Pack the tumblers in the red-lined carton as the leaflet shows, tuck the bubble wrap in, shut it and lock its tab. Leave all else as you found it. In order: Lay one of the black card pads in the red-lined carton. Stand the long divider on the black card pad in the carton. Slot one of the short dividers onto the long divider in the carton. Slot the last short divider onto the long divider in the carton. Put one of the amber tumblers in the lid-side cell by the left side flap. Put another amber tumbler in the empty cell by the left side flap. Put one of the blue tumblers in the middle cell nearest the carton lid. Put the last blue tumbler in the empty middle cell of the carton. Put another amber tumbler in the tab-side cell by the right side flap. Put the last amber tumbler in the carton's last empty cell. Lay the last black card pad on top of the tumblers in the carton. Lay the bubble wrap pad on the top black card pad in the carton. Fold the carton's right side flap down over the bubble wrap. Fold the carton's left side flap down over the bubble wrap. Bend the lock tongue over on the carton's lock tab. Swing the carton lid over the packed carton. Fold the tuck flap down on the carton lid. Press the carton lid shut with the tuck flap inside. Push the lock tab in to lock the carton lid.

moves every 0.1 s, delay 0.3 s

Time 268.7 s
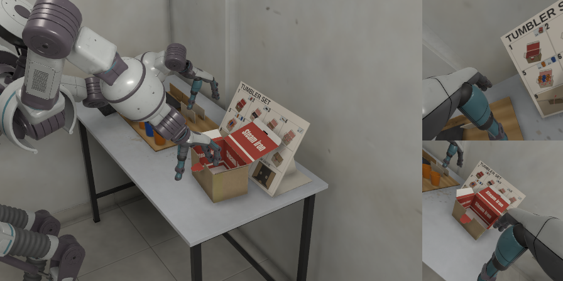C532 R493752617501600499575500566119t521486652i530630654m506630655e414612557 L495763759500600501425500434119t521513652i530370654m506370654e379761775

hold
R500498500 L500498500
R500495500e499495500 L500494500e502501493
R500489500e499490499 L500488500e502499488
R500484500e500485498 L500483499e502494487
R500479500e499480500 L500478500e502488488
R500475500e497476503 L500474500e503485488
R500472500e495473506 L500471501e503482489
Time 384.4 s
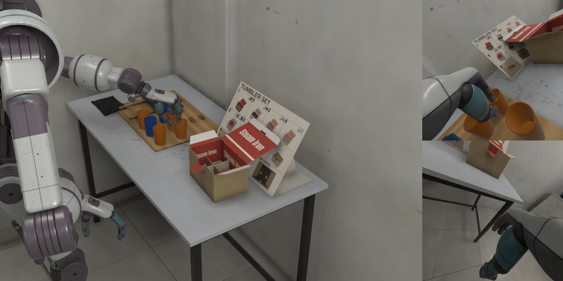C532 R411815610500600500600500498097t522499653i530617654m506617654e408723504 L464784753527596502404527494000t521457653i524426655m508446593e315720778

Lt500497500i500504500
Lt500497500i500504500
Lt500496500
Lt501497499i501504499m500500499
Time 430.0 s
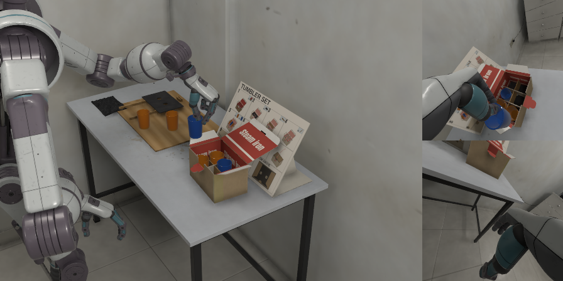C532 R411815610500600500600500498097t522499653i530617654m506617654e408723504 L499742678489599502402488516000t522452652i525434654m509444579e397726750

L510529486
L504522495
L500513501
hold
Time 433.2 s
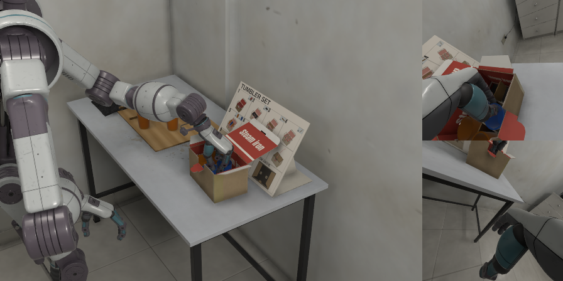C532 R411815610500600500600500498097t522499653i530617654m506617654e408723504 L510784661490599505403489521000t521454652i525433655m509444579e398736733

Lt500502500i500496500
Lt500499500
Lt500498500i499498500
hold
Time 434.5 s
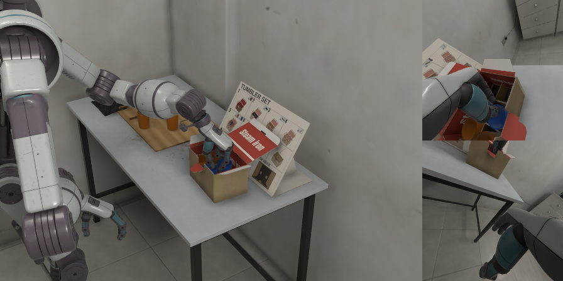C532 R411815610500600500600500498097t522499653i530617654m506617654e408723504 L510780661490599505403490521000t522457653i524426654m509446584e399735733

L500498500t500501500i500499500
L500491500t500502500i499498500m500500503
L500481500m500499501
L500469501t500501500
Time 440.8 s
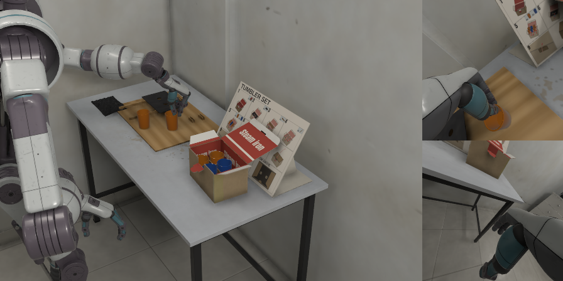C532 R411815610500600500600500498097t522499653i530617654m506617654e408723504 L467782770491599496409490460000t521454654i525437654m508446586e335720780

L500459500i501507497m500499497
L501458500
L501458498e508485510
L503457493e512487508
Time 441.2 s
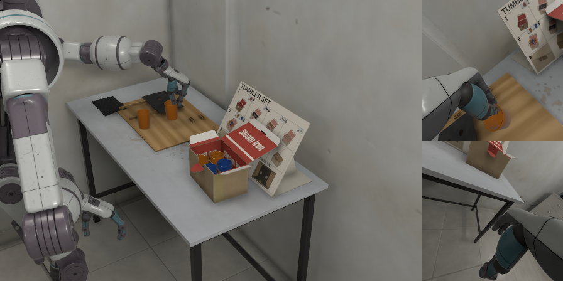C532 R411815610500600500600500498097t522499653i530617654m506617654e408723504 L467768770491600496409490460000t521454654i525437654m509446581e335716784

L506458487e517491505
L511463475500499501500e526500499
L515471465500498501500e533506494
L520482455
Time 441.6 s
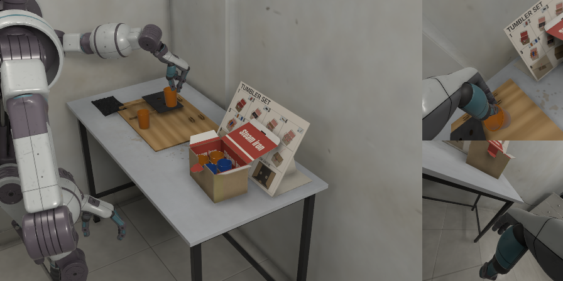C532 R411815610500600500600500498097t522499653i530617654m506617654e408723504 L468752770491599496409490460000t521454654i525437654m509445580e337710787

L523491450500498501500
L523500447500498501500
L523503446500498500500
L523503446500498500500
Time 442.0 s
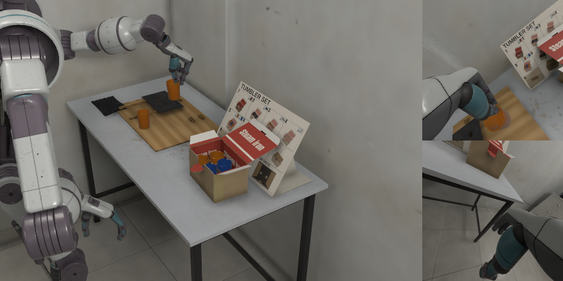C532 R411815610500600500600500498097t522499653i530617654m506617654e408723504 L473739757491599496410490458000t521454654i525437654m509445580e349712785

L523504445500498500500e543515472
L524504445e543512471
L524505445500498500500e542512468
L524504445500498500500t503484495i501506497m500499499e541511466
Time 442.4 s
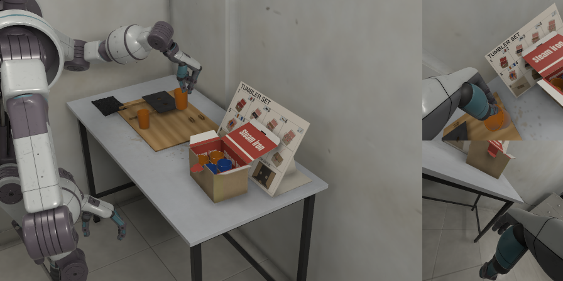C532 R411815610500600500600500498097t522499653i530617654m506617654e408723504 L481740738491599495411489456000t521454654i525437654m509445580e366720775

L523504446500498500500
L523504446501498500500
L523504446501498500500
L523504445500498500500e537504461
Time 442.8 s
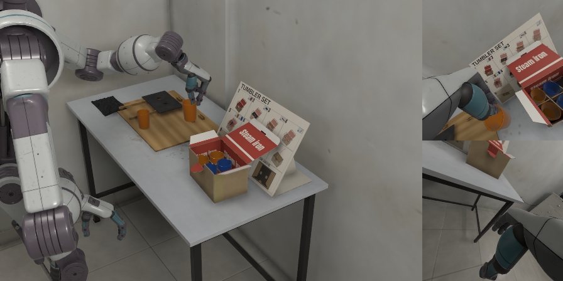C532 R411815610500600500600500498097t522499653i530617654m506617654e408723504 L492742713490599495412489453000t521454654i525437654m509444579e383725762

L523504445500498500500e535502461
L523504445500498500500e536493467
L523504445500498500500e540480477
L523503446e541475480
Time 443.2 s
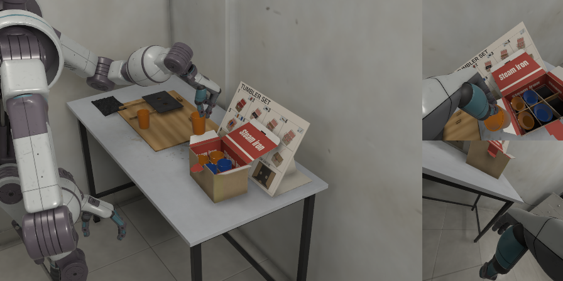C532 R411815610500600500600500498097t522499653i530617654m506617654e408723504 L501744691490599495414489450000t521454654i525437654m509444579e398728746

L523505448500498499500e535483470
L521509450e526495462
L518511457499498500500e519499462
L511516472
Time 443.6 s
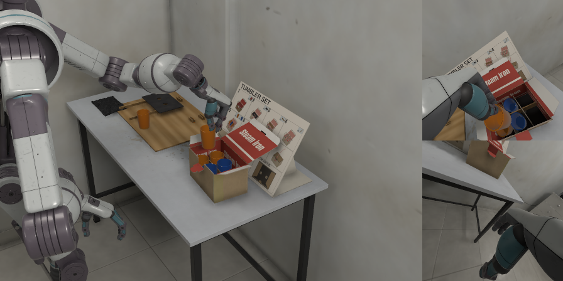C532 R411815610500600500600500498097t522499653i530617654m506617654e408723504 L510746669490599495415489448000t521454654i525437654m509444579e414722735

L505517488
L501512498500500499500
hold
hold
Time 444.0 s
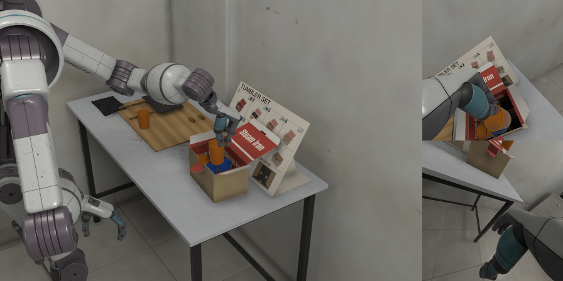C532 R411815610500600500600500498097t522499653i530617654m506617654e408723504 L517750652490599495417488446000t521454654i525437654m509444579e422720721

L500500500
Lt504484494i501505497
hold
hold
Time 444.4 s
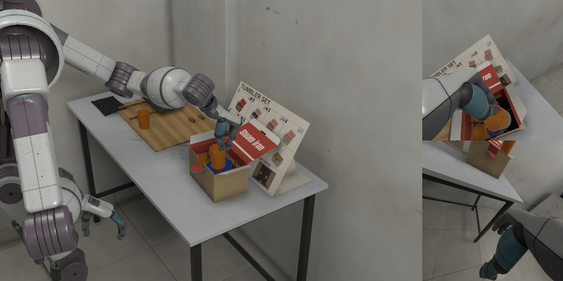C532 R411815610500600500600500498097t522499653i530617654m506617654e408723504 L518753652490599495417489446000t521454654i525437654m509444579e421721720

L500509501500498501500
L501519501500496501500
L501531501501494502500
L501536502501494502500e495509491
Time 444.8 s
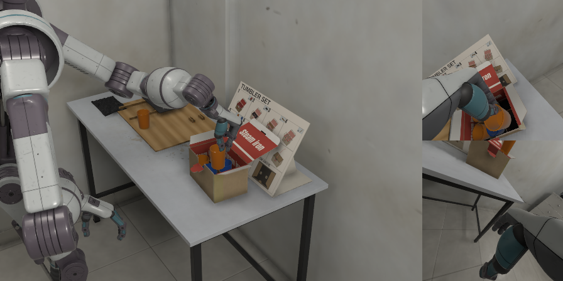C532 R411815610500600500600500498097t522499653i530617654m506617654e408723504 L518754652490599495417489446000t521454653i525437654m509444579e421721720

L500540501e494509493
L500540501500498500500e492510496
L500538500
L500533500
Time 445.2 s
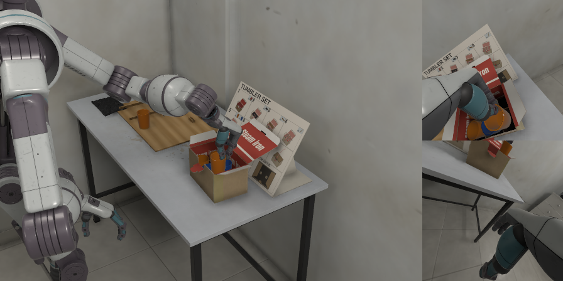C532 R411815610500600500600500498097t522499653i530617654m506617654e408723504 L518764652488599495421487440000t521454653i525437654m509444579e420725717

L500523500
L499516500
hold
hold
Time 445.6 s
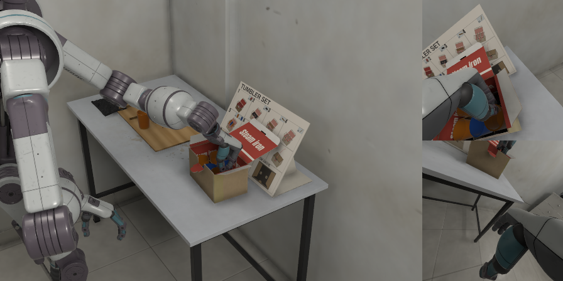C532 R411815610500600500600500498097t522499653i530617654m506617654e408723504 L518780652488599495422487439000t521454653i525437654m509444579e417729715

L500500500
hold
hold
hold
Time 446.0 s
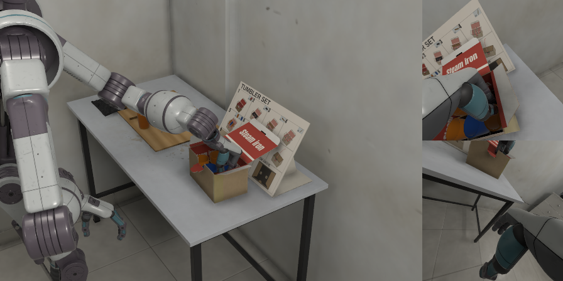C532 R411815610500600500600500498097t522499653i530617654m506617654e408723504 L518784652488599495422488439000t521454653i525437654m509444579e415730714

Lt502492498i500502499
Lt499500500i500499500
Lt500501500
Li500498501
Lt501499499
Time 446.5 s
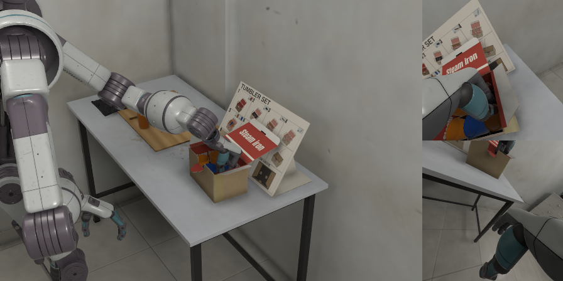C532 R411815610500600500600500498097t522499653i530617654m506617654e408723504 L518784652488599495422488439000t521455653i525437654m509444579e415730714

Lt500499499i499496501
Lt501503499i499493501m500500501
Lt501508500i497483502m500501506
Lt501508500i498482500m500500507
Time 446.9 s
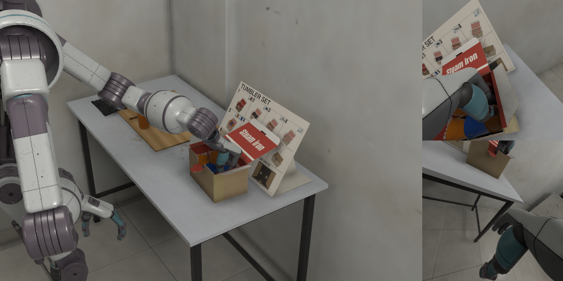C532 R411815610500600500600500498097t522499653i530617654m506617654e408723504 L518784652488599495422487439000t521457654i525437655m509444579e415730714

Lt500503500i498480498m500500507
Lt500498500i498483497m500500507
Li500500499m500502505
Lt500497500i501508501m499501505
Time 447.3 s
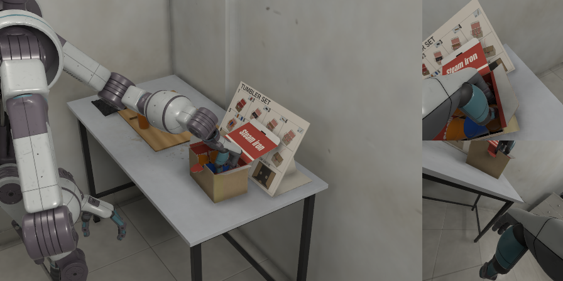C532 R411815610500600500600500498097t522499653i530617654m506617654e408723504 L518783652488599494422488439007t522464653i524428657m509445584e415730714

Lt500497500i501510501m499500502
Lt500497500m500500502
hold
hold
